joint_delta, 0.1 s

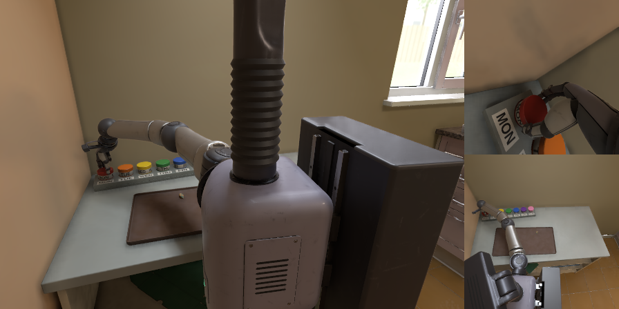R joints 100 73 73 42 -100 -57 31, 473 -665 59, -2 3 -100, 55 -84 -4, 52, tips 13 7 105, 20 72 106, 5 72 105, -9 36 47. Torso joints 725. Base. Camera 134 319 461, -15 -93 -35, -99 16 0

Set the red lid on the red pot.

R498498500496502501498485t501509500i499495499m500495500r500500500 B500500500
